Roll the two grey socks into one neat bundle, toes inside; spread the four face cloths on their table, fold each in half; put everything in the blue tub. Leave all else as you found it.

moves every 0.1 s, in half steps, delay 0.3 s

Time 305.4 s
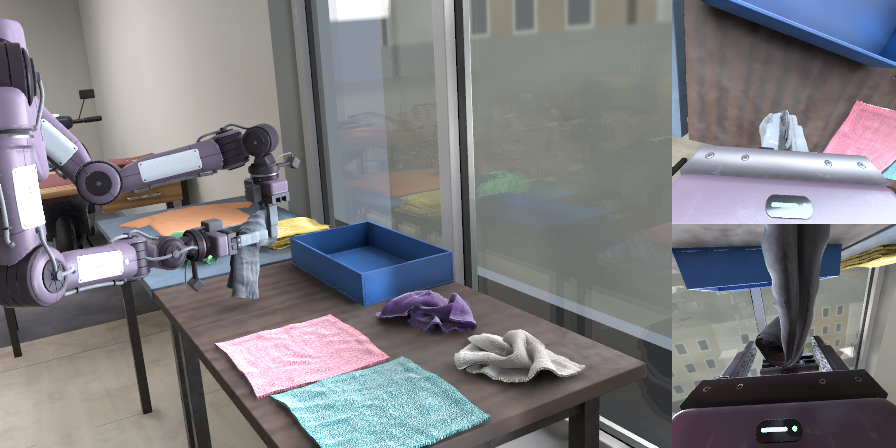C514 R448594614574503567433499575081e375575496 L455599621500600500564500423011e368558607

hold
R497498498500500500460
R498498499498500499460
R498500499498500499460
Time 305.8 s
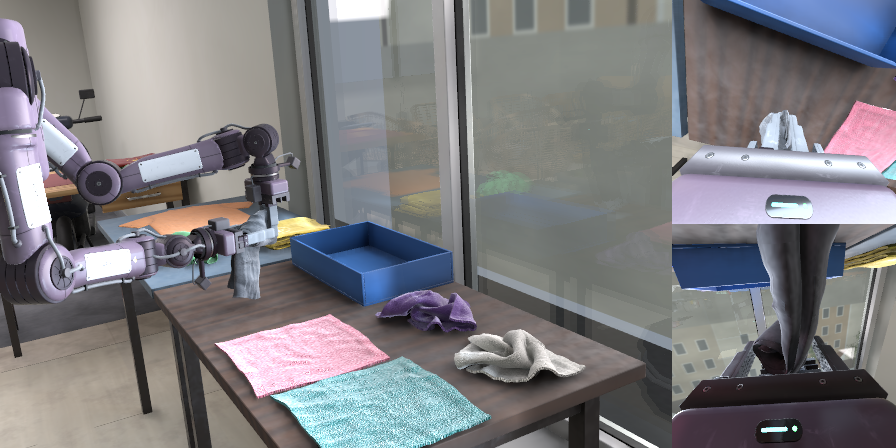C514 R451594616575503566434500575081e376575499 L455600621500600500564500423011e368558607

hold
hold
R497498500502500501460
R497498500500500500490
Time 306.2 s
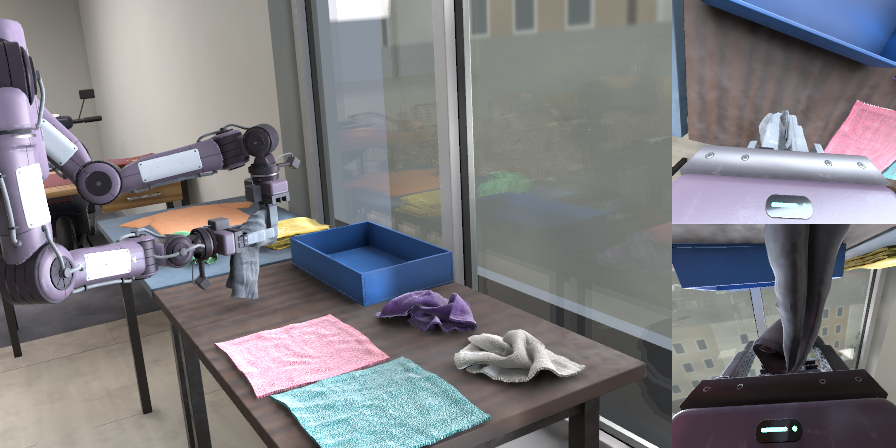C514 R451594616575504566434500575080e377575499 L455599621500600500564500423011e368558607

R498498499500500500490
R498498499500500500490
R498498499501500498490
R498498499501500498490
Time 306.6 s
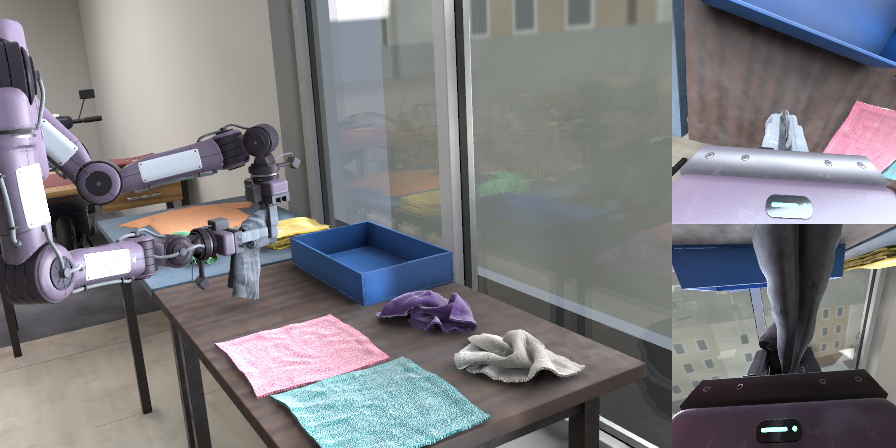C514 R450594616575504566433500575033e376575499 L455599621500600500564500423011e368558607

R498498499500500500490
R498498499500500500490
R498498499500500500490
R500498497500500500490
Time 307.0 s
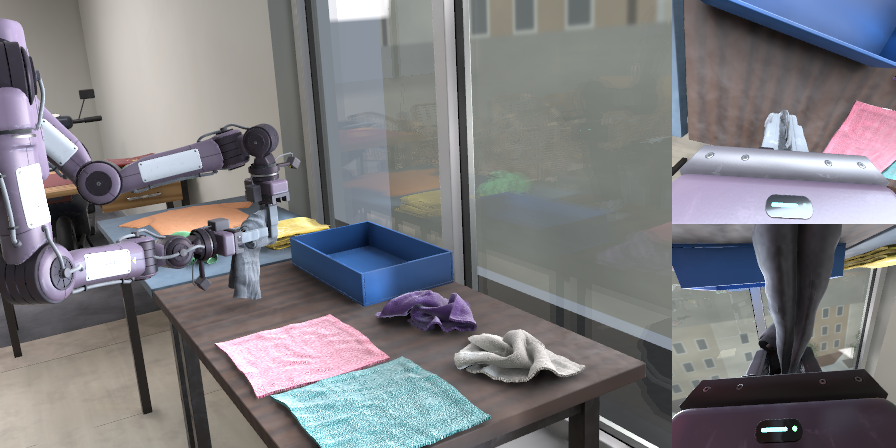C514 R450594616575503566433500575029e376575499 L455599621500600500564500423011e368558607

R498498499500500500490
R500498497500502500490
R501498498500502500490
R500498500500500500490
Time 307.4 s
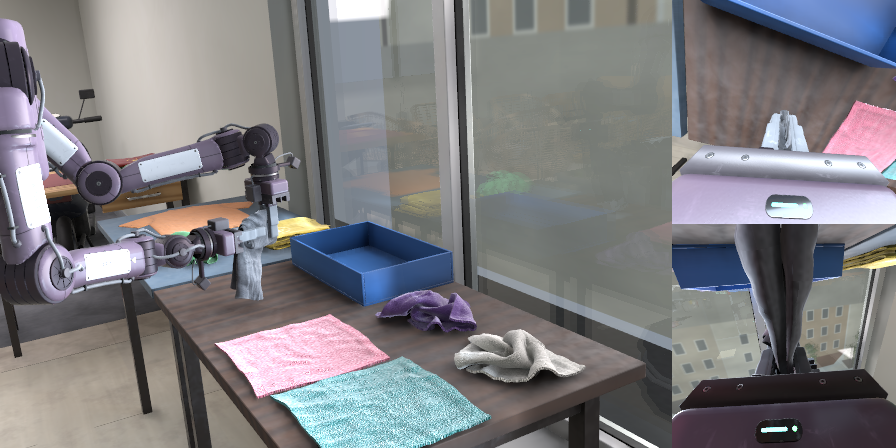C514 R450594616574503567433500574018e376575499 L455599621500600500564500423011e368558607

R498498499500500500490
R501498496501500498492
R501498496501500498492
R502498497500502500492
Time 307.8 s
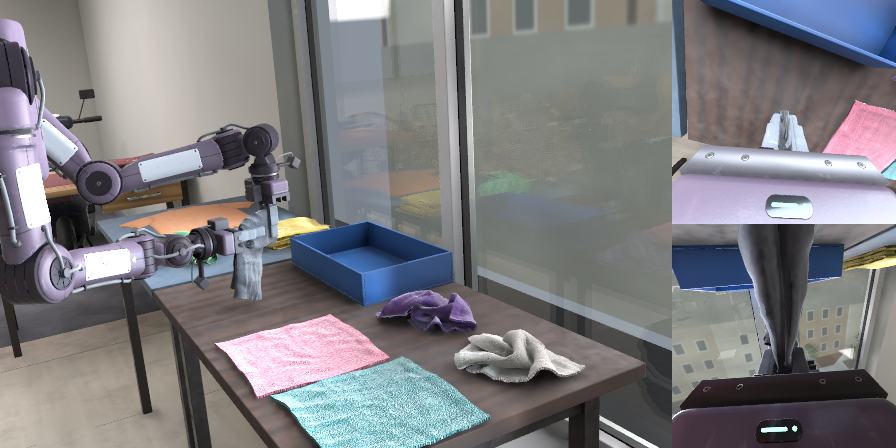C514 R450594616574504567433500574016e376575499 L455599621500600500564500423011e368558607

hold
hold
hold
hold
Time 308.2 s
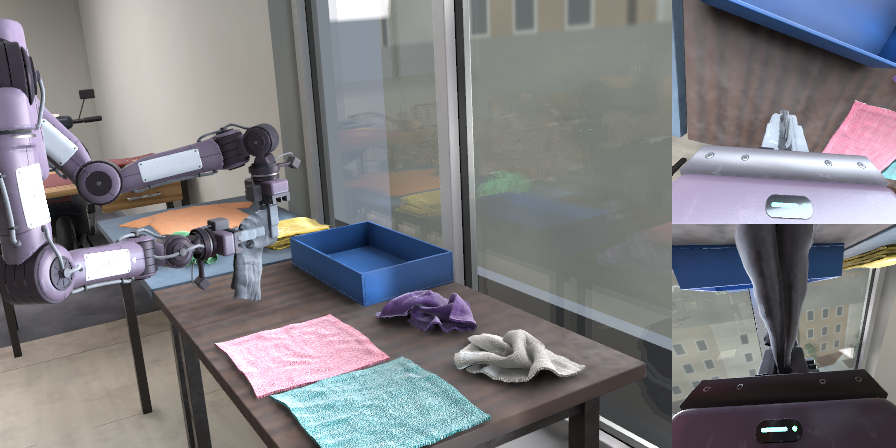C514 R450594616574503567433499574015e376575499 L456599621500600500564500423011e368558607

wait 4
L494498501500498500540
L494498501500500500540
L496500502500500500540
L496500502500500500540
L496498502500500500540
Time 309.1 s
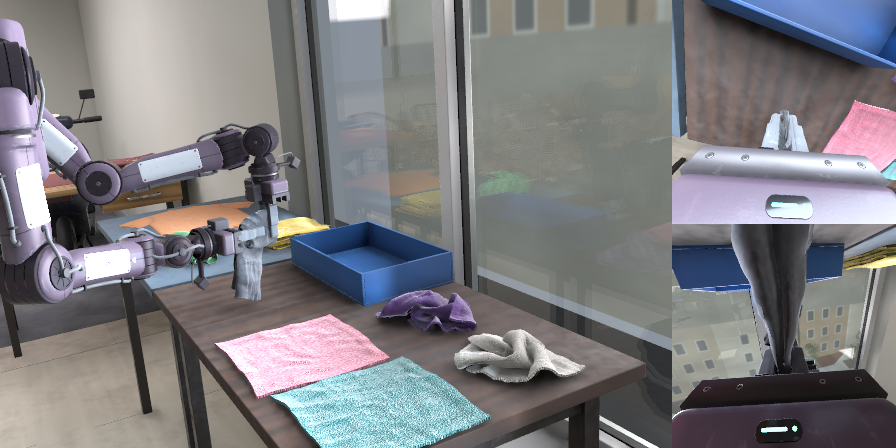C514 R450594616575504567433499575015e376575500 L455599621500600500564500423011e368558607

L497498498500500500540
L497498498500500500540
L498498499500500500540
L498498499500500500532
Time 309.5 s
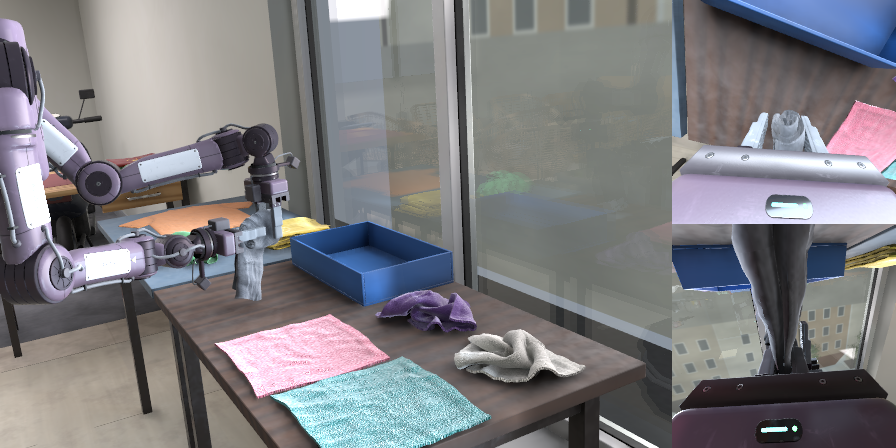C514 R451594616575504566434500575015e376575500 L455599622500600500564500423052e368558607

hold
hold
hold
hold
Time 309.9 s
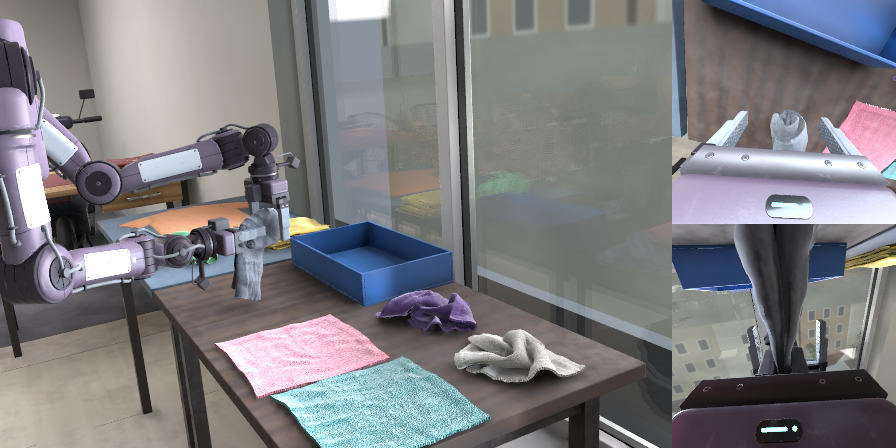C514 R451594616575504566434500575015e376575500 L455599621500600500564500423106e368558607

R497498500497498500500
R497498500490498510500
R498498499483500520500
R498498499478500524500
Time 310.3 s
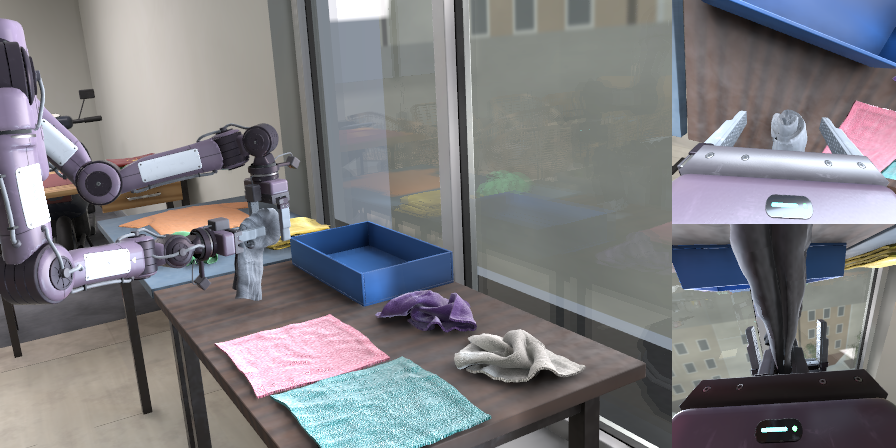C514 R451594616575504566434500575015e376575500 L455599621500600500564500423106e368558607

R497498500478498524500e512500504
R498498499478498524500
R498500499483502527500
R498498499511512535500
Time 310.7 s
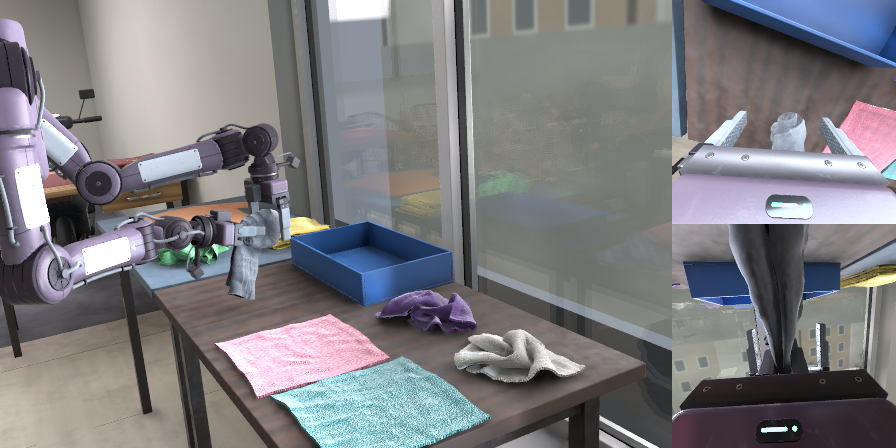C514 R450594616573523564434500575015e376575499 L455599621500600500564500423106e368558607

R497496500540524544500
R496498499552530548500
R496498499556532548500
R498498499556532548500
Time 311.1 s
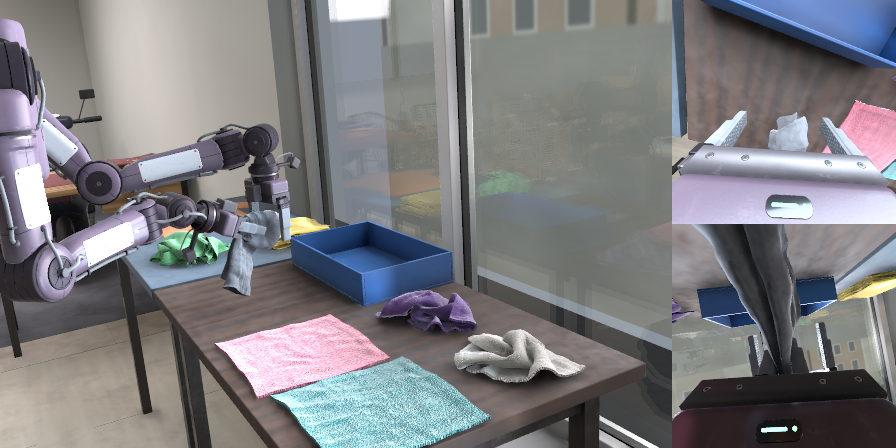C514 R451594616568541560440484579015e375575502 L455599621500600499564500423106e368558607

R501498498556532548500e468494524
R498498499556532548500e490498510
R498500499556534548500e499498504
R498498499556534548500e502500504
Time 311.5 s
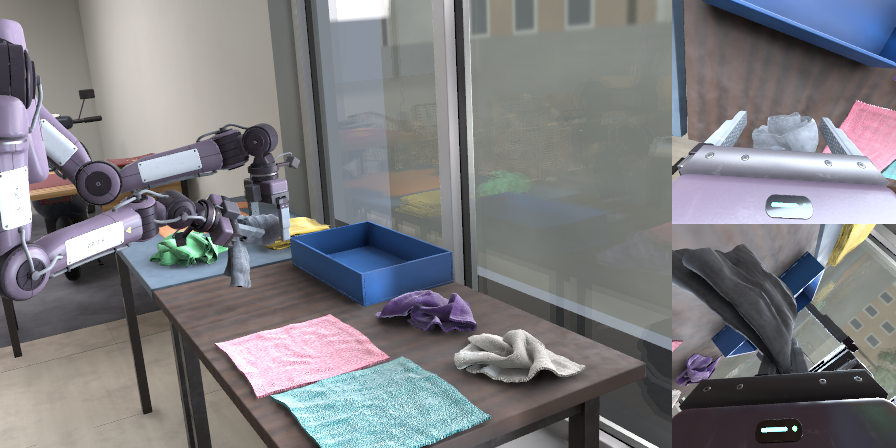C514 R450594616568541561470440574015e363574509 L455599621500600499564500423106e368558607

R498498499556532548500e503500502
R498498499556532548500e503500502
R498498499556534548500e503500502
R498498499555534550500e503500502
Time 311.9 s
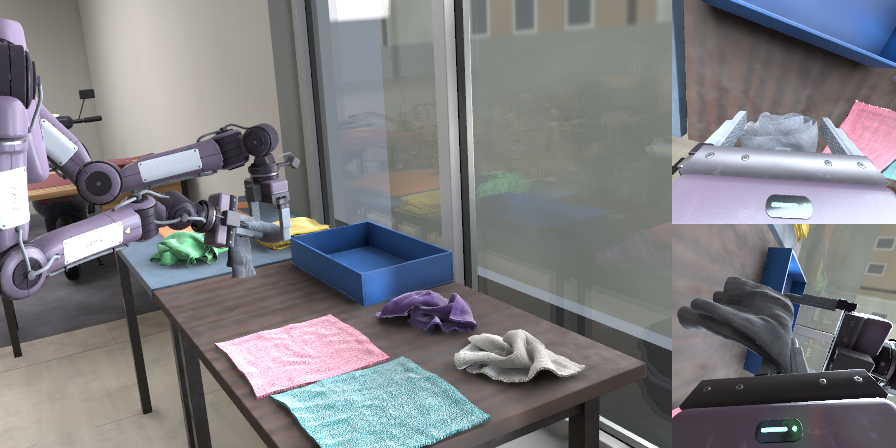C514 R450594616568541561519410539015e361573510 L455599621500600499564500423106e368558607

R500498497555532550500e502500504
R500498497556532548500e500500503
R497498498556534548500e502500504
R496498499556534548500e505500504
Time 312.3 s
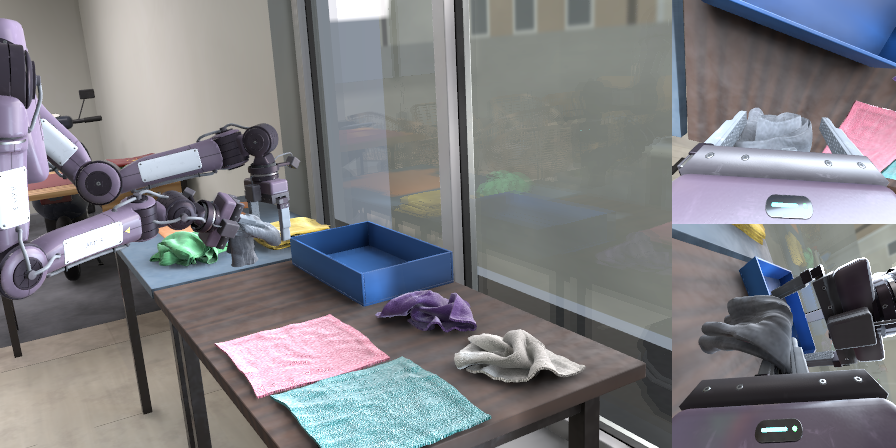C514 R450594616568541561556418492014e361573509 L455599622500600499564500423106e368558607

R498498499556532548500e505502504
R498498499555532550500e502500504
R498498499552530548500e500498507
R498498499533520529500
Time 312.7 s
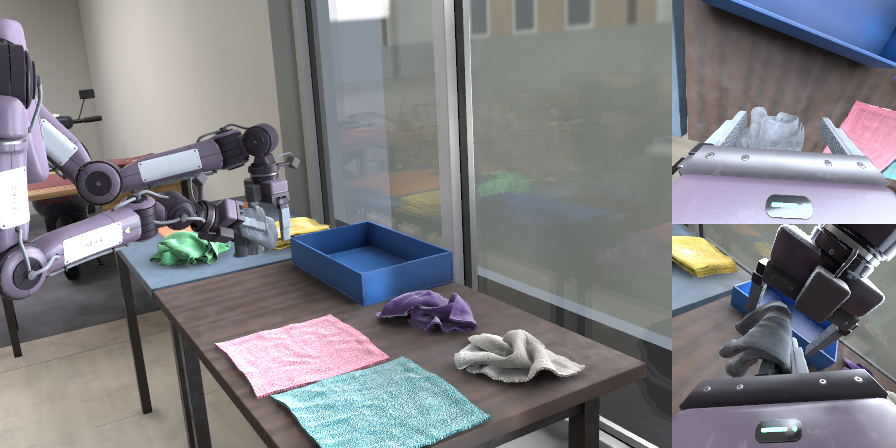C514 R450594616569540561573455448014e361573509 L455599622500600500564500423106e368558607

hold
hold
hold
hold
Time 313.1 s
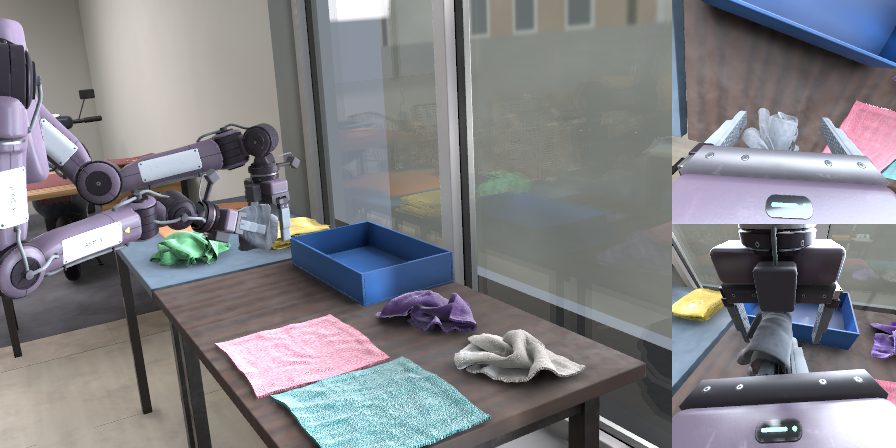C514 R450594616568541561569493427014e360573510 L455599621500600499564500423106e368558607

hold
R498498499478486479500e529506487
R498498499455472460500
R500498497446468451500
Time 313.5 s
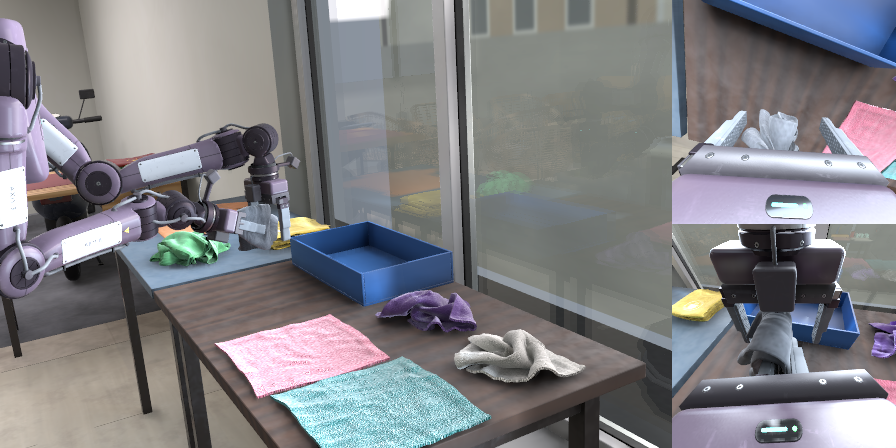C514 R450594616568541561569493427014e360573510 L455599621500600499564500423106e368558607

R498498499445468450500e563506474
R498498499445468450500
R498498499444466452500
R498498499442466450500e563494481
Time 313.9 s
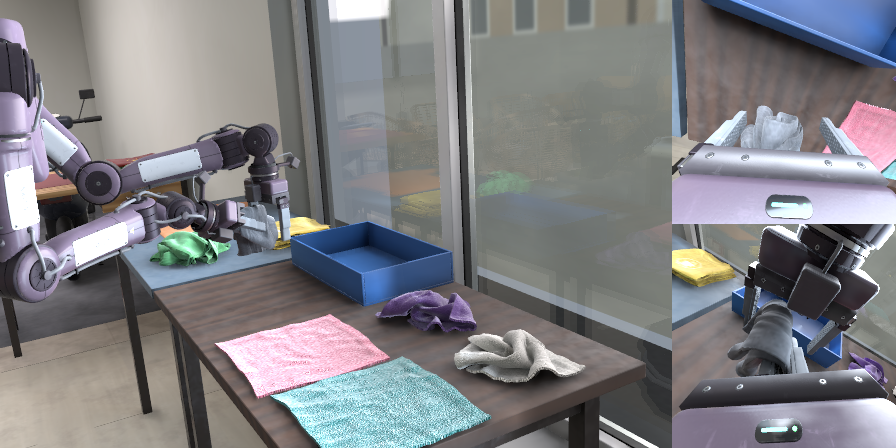C514 R450594616568540561572451451014e368574505 L455599621500600500564500423106e368558607

R498498499449470451500
R498500499475482462500
R497500500502494474500
R496498499515498476500
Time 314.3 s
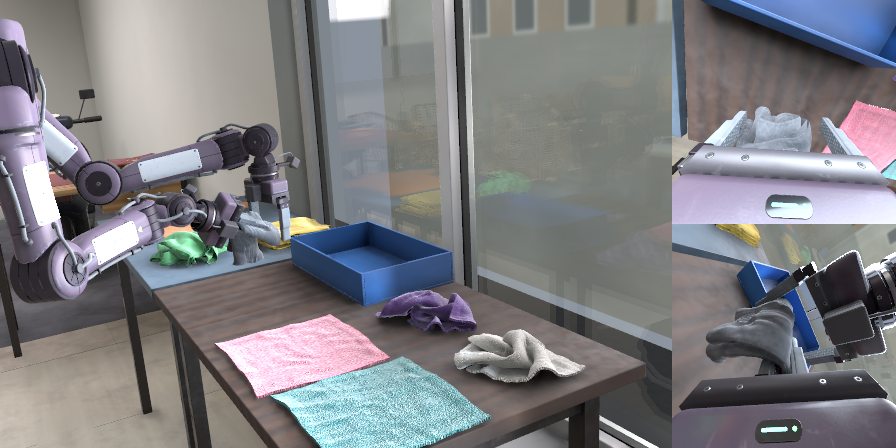C514 R451594616568540561553415497014e381574500 L455599621500600500564500423106e368558607

R497498498519500477500
R498498499518500479500
R499498502517500480500
R500498500509500487500
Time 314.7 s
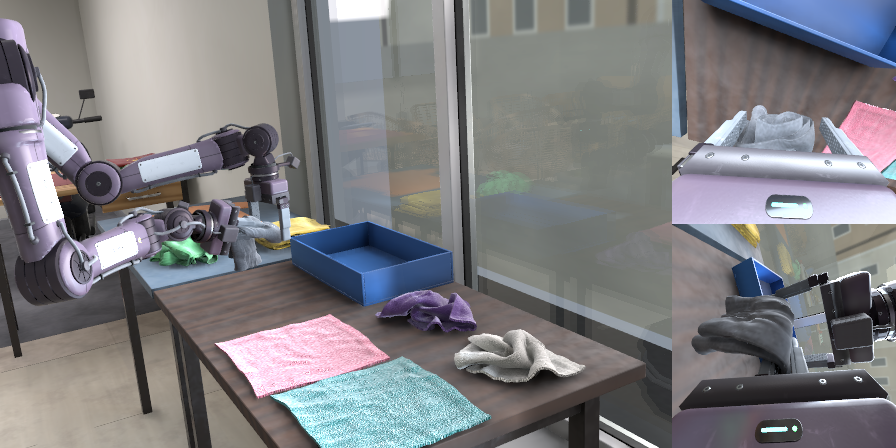C514 R450594616572528564536407500014e385574497 L455599621500600500564500423106e368558607

R498498499504500495500
hold
hold
hold
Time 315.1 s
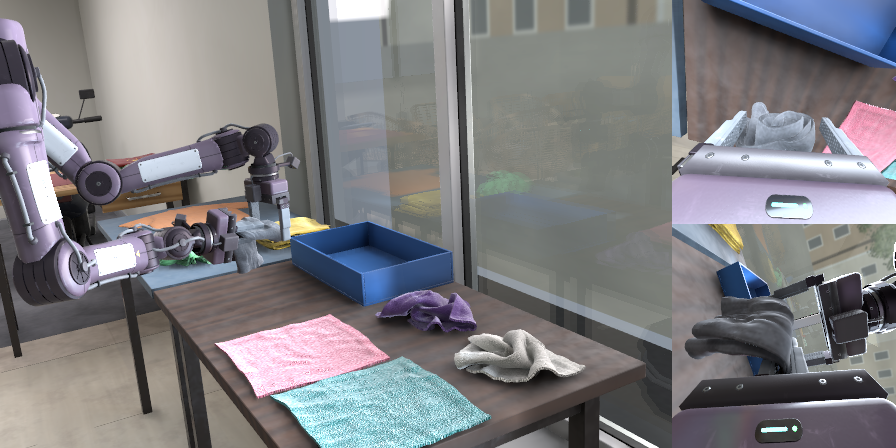C514 R451594616574511566524404489014e384574497 L455599621500600499564500423106e368558607

hold
hold
hold
hold
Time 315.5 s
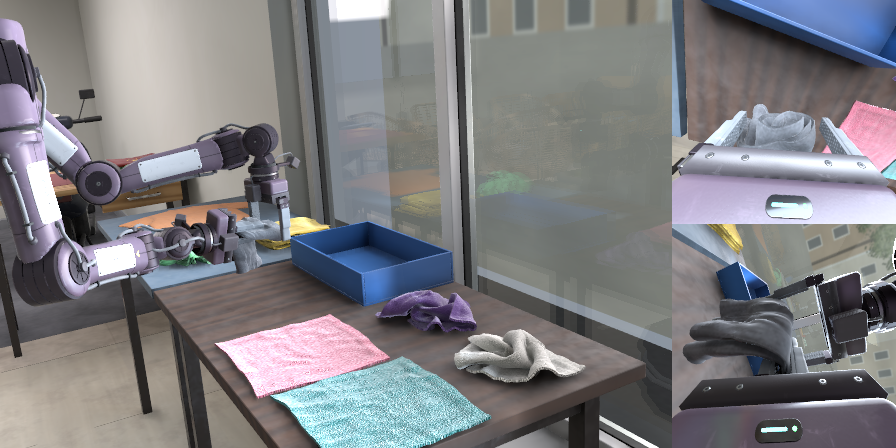C514 R451594616574511566524404489014e384574497 L455599621500600500564500423106e368558607

hold
hold
hold
hold
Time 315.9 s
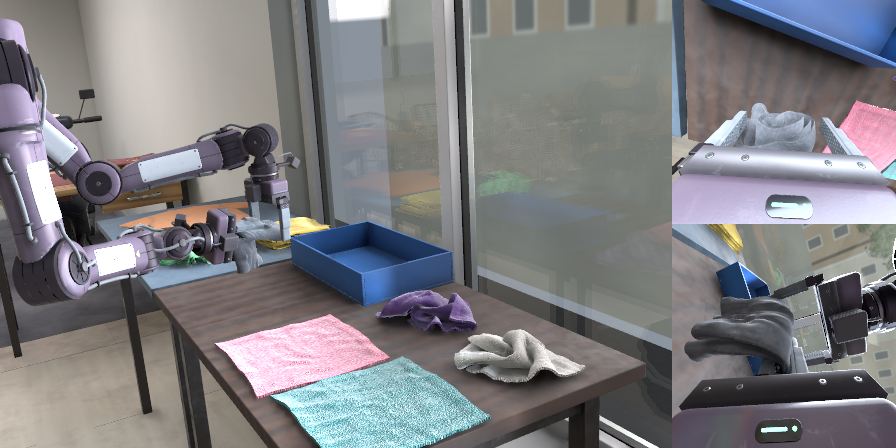C514 R451594616574511566524404489014e384574497 L455599621500600500564500423106e368558607

hold
L498498499500500500460
L498498499500500500460
L497498500501500498460
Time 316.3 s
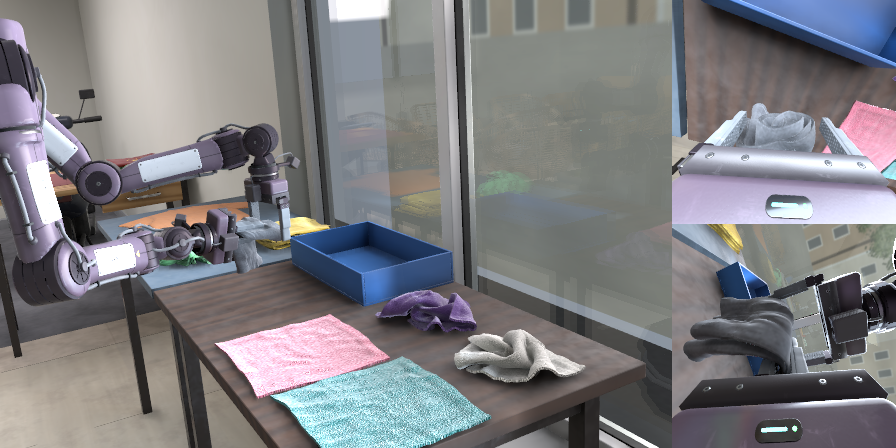C514 R451594616574511566524404489014e384574497 L455599621500600500564500423106e368558607

L497498500501500498460
L497500498500500500460
L497500498500500500490
L498498499500500500490
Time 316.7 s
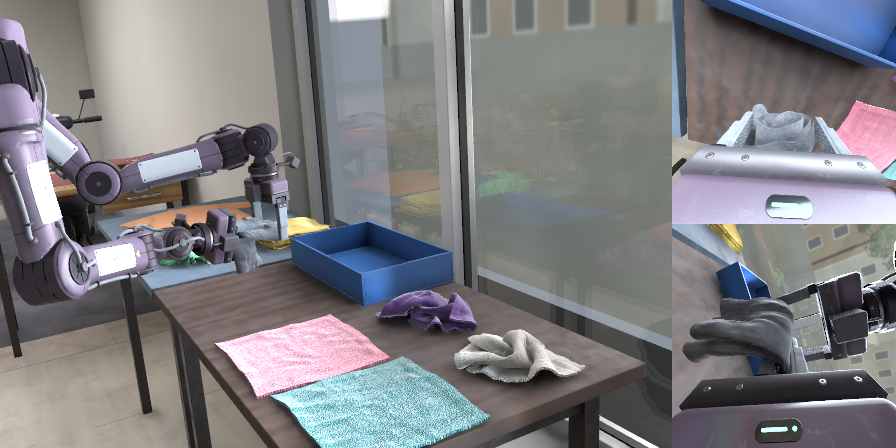C514 R451594616574511566524404489014e384574497 L455599621500600500564500423086e368558607

L497498500500500500490
L497498500500500500490
L497498500500500500490
L498498499500500500490
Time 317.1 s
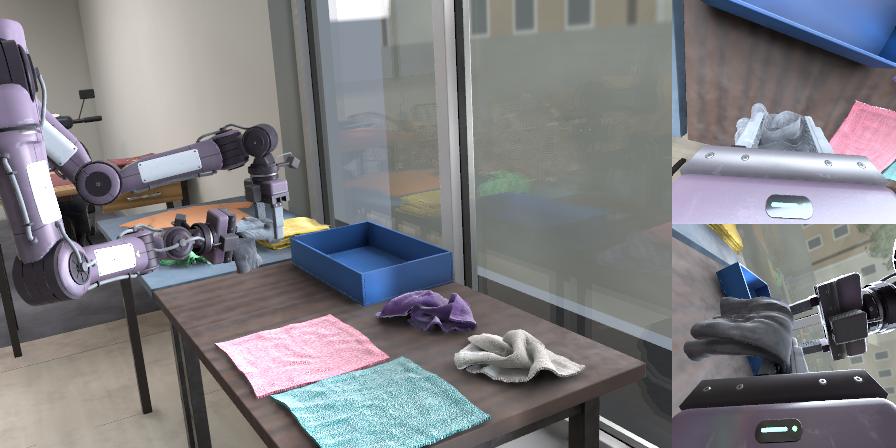C514 R450594616574511566524404489014e384574497 L455599621500600500564500423053e368558607

L497498498500500500490
L497498498500500500490
L497498500500500500490
L497498500500500500490
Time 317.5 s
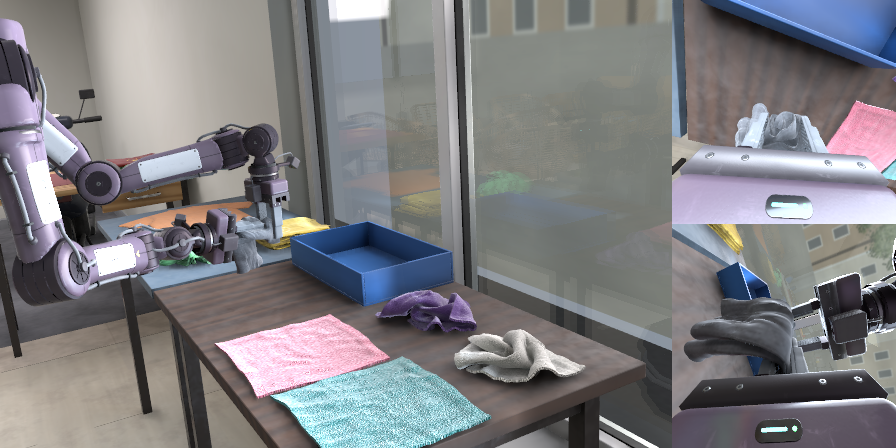C514 R450594616574511566524404489014e384574497 L455599621500600500564500423045e368558607

L497500500500500500490
L497500500500500500492
hold
hold
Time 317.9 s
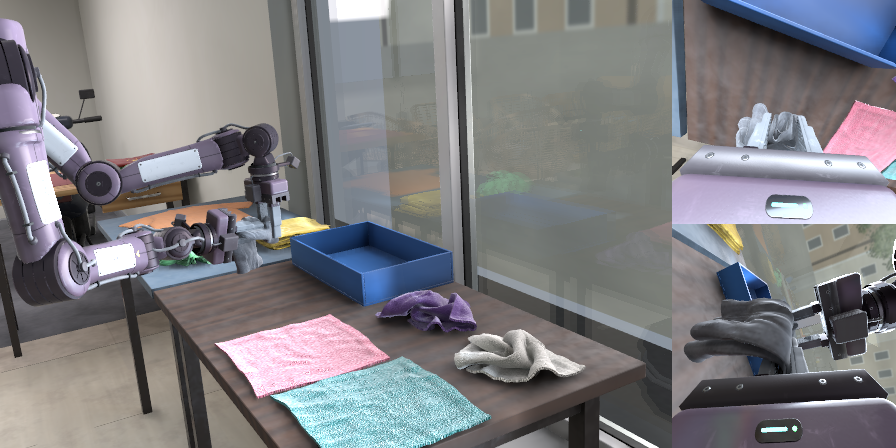C514 R450594616574511566524404489014e384574497 L455599621500600500564500423036e368558607

hold
hold
hold
L497498498
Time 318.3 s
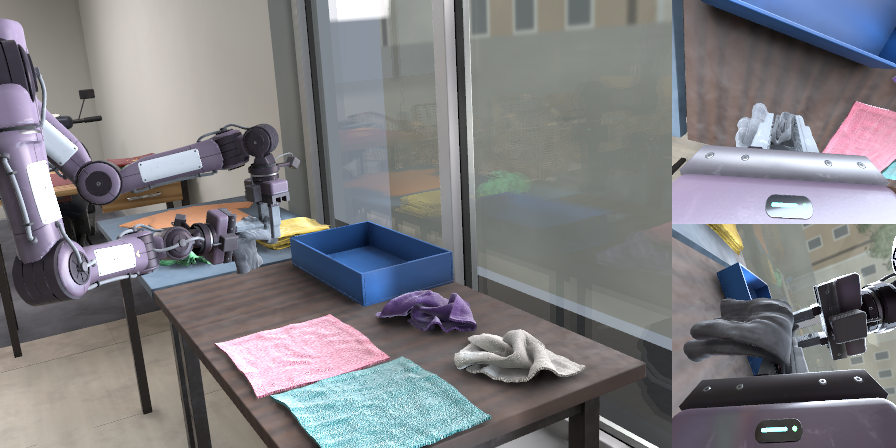C514 R450594616574511566524404489014e384574497 L455599622500600500564500423028e368558607

R498498499501502498540 L497498498500500500490
R498498499501502498540e509500504 L496498499500500500490
R498498499498500499540e510498503 L496498499502500501490
R501498498498500499540 L497498500502500501490
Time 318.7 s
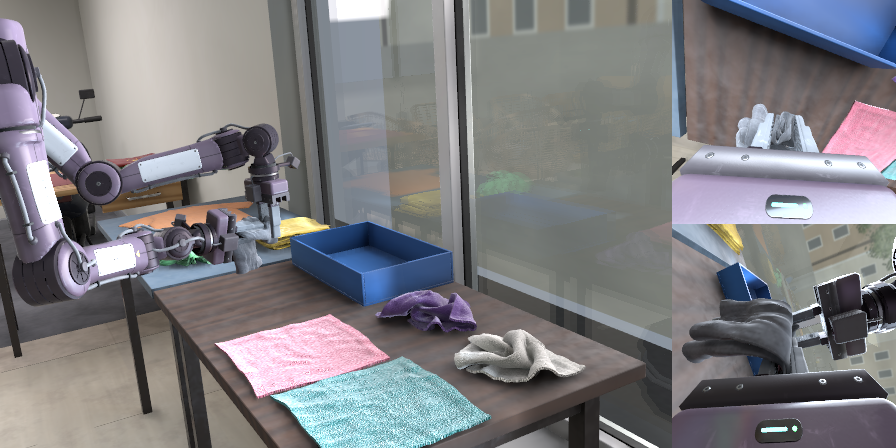C514 R450594616574511566524404489014e384574497 L455599621500600499564499423028e368558607

R500498500501500498534 L498498499500500500490
R497498500 L498498499500500500490
R497498500500500500500 L498498499501502498490
L498498499501500498493
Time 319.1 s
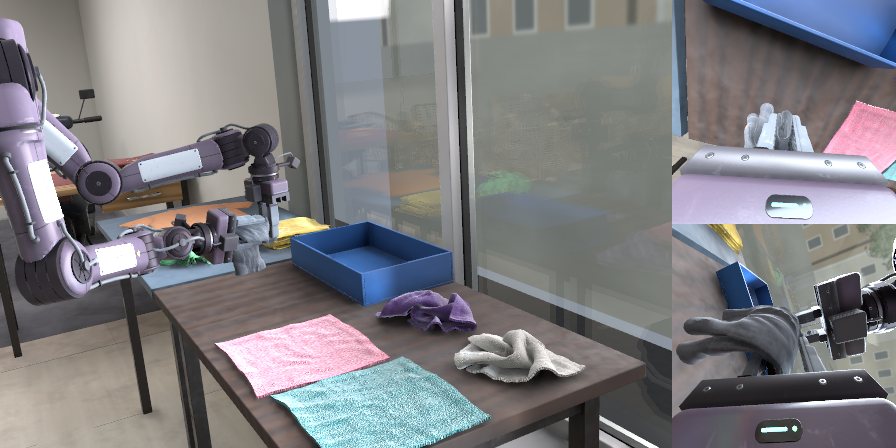C514 R451594616574511566524404489050e385574497 L455599622500600500564500423019e368558607

L498498499500500500493
L498498499500500500494
L498498499498500499494
L496498499498500499494
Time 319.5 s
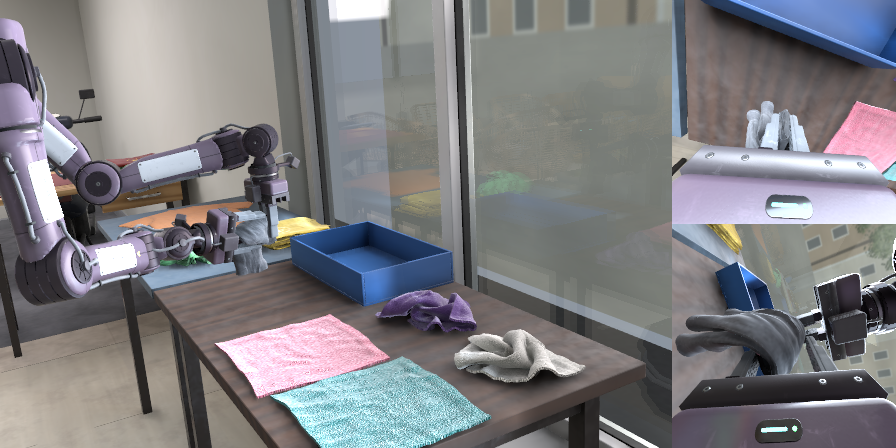C514 R451594616574510566524404488063e385574497 L455599621500600500564500423012e368558607

L496498499500500500500
hold
hold
hold
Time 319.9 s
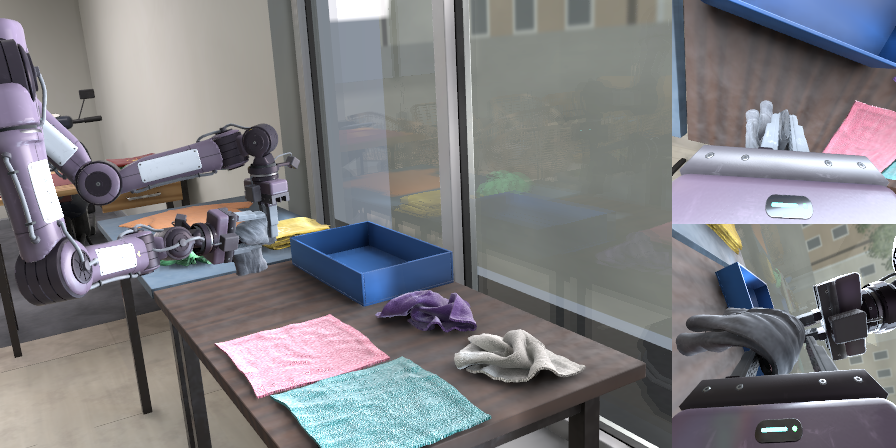C514 R451594616574510566524404488063e385574497 L455599621500600500564500423012e368558607

L498498499
hold
hold
hold
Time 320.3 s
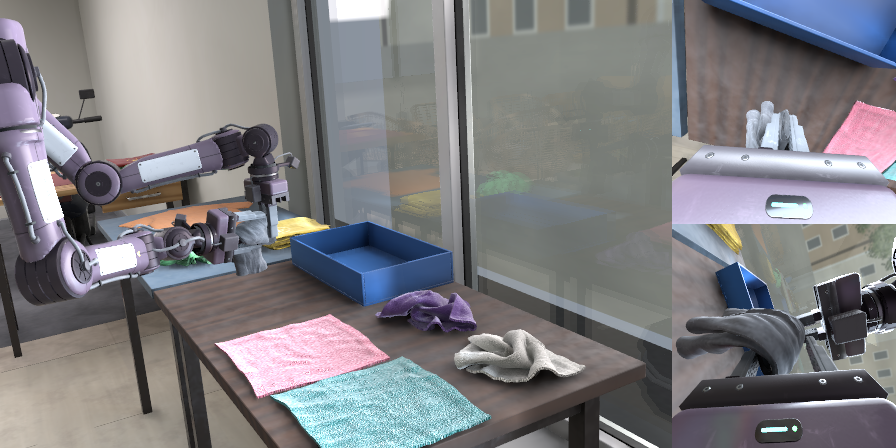C514 R451594616574510566524404488063e385574497 L455599621500600500564500423012e368558607

hold
hold
hold
hold
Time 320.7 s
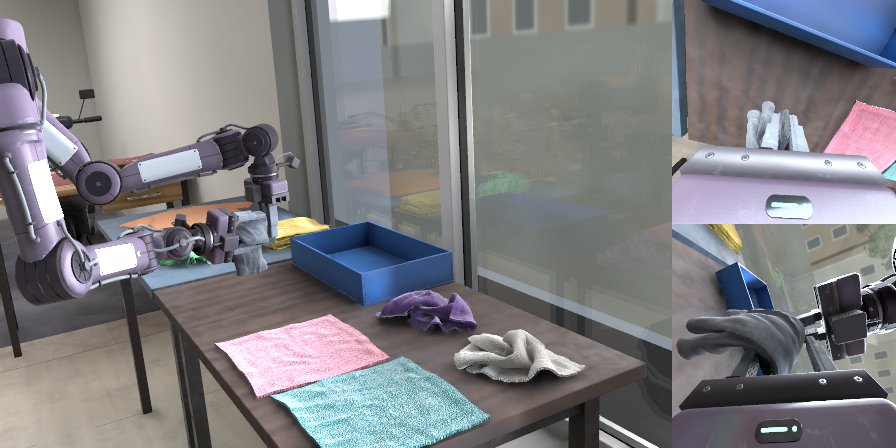C514 R451594616574510566524404488063e385574497 L455599621500600500564500423012e368558607

hold
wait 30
R470494473
R442490448
R435488440
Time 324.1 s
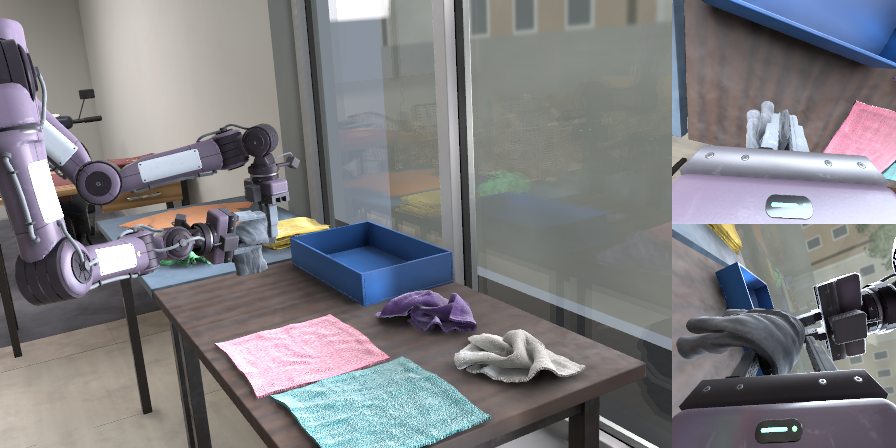C514 R451594616574510566524404488063e385574497 L455599621500600500564500423012e368558607

R440488447e479492450
R451494459e485492462
R460498471502500501500e486494472
R470498480509500511500
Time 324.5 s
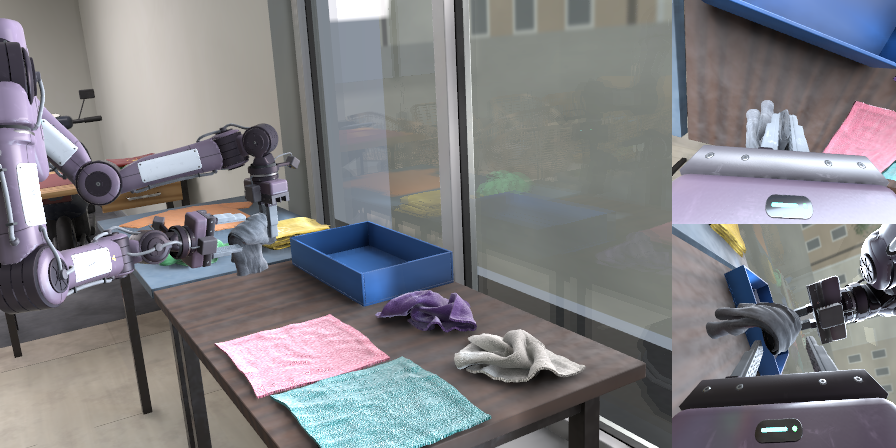C514 R441592607574511566524404489063e379573488 L455599621500600500564500423012e368558607

R475500487516498522497
R478500489521496525500 L497498500500502500500
R480502490521496525500 L496498502500504500500
R480504490521496525500 L495500506
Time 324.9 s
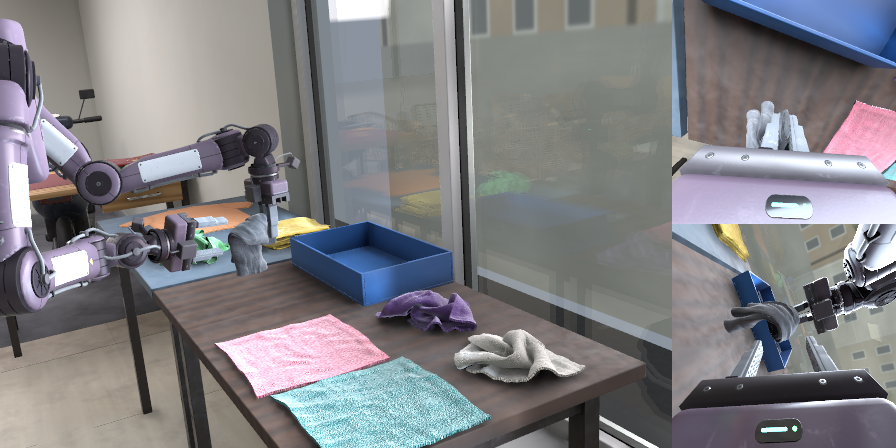C514 R432591599573512567530406484063e376571480 L455600621500600500564500423012e368558607

R480506493521496525497 L496502509498504499500
R482508494520496527500 L495502511
R484508495520496527500 L492502514500504500500
R482510494521496525500e505492484 L491504516500504500500
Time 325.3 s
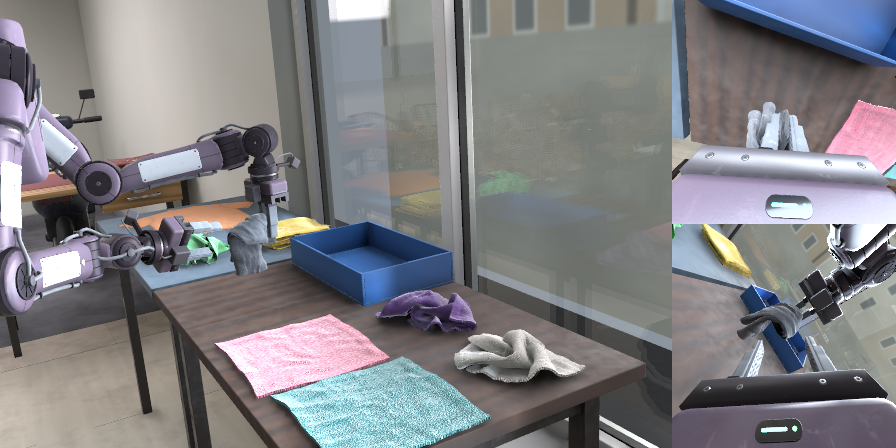C514 R427592597568515571549418471057e373569475 L455600622500600500562500422012e368558608

R484512495521496525497 L490506517500504500500
R487514498520496527500 L489506522500504500500
R488514499520496527500 L490506525500504500500
R487516501521496525500 L490506525500504500500
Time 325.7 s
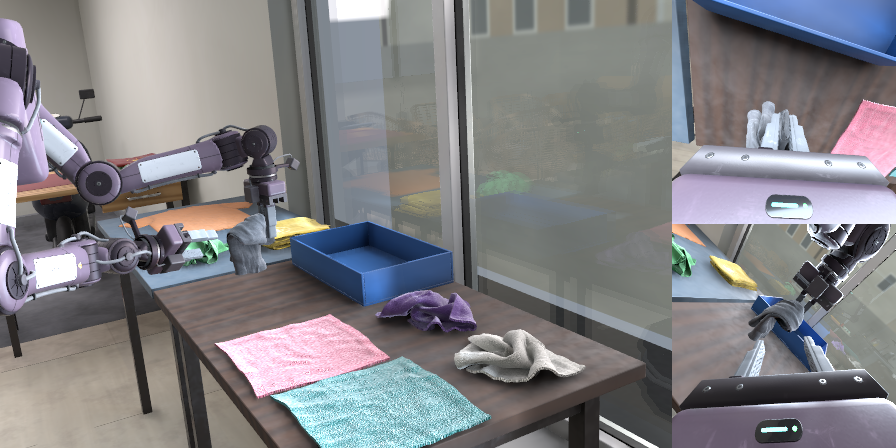C514 R424595596563517576565435461054e372568471 L454601626500600500560500420012e367558608

R487518501521496525500e490500497 L488506526501506498500
R489520502521496525500e477500501 L487506528
R489524505520496527496e470502508 L486508529500504500500
R491524509520496527500e458504517 L488508531
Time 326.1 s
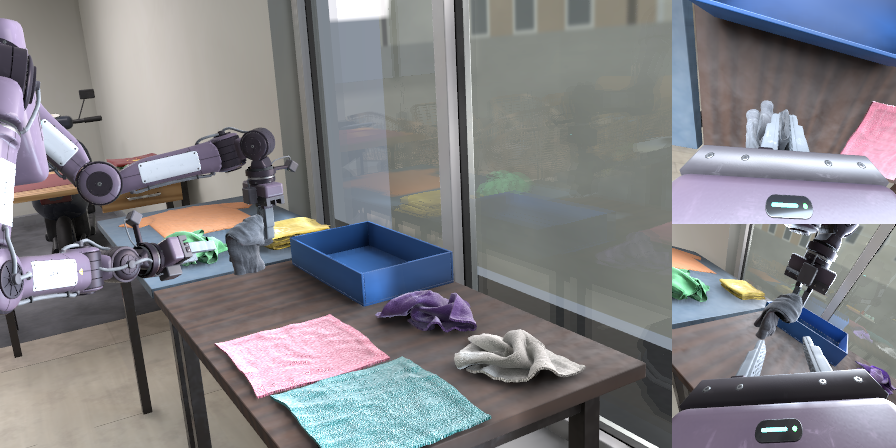C514 R422598596557516580577457454054e372566468 L452603631500600500557500418012e366559610

R493524507518496523500e440504528 L489508529500504500500
R495514504512498514500e452502522 L491504519
Re483502510 L495500506
hold
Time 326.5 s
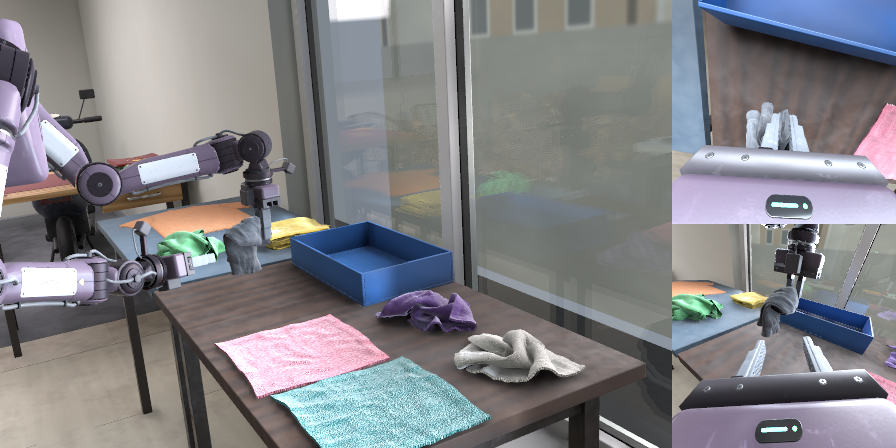C514 R420604597551515585585481452054e365567470 L450605638500600500555500417012e365560613

hold
hold
hold
hold
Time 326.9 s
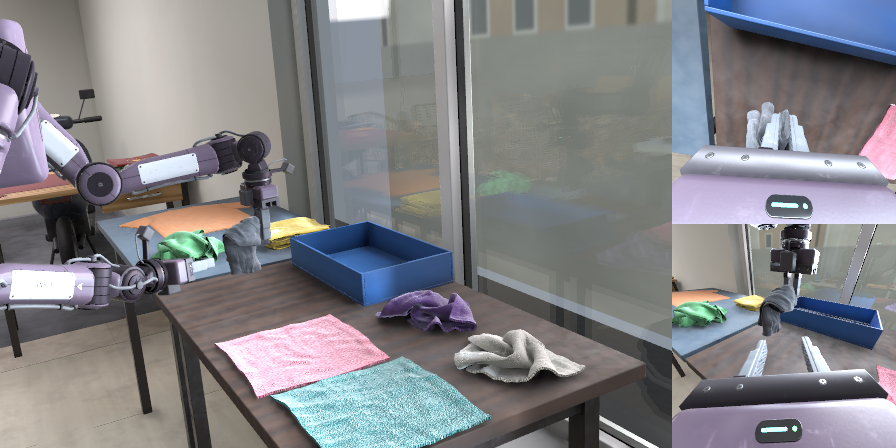C514 R419605598550514585586486451050e358567472 L449605639500600500555500416012e365560614

hold
hold
R498500499
hold
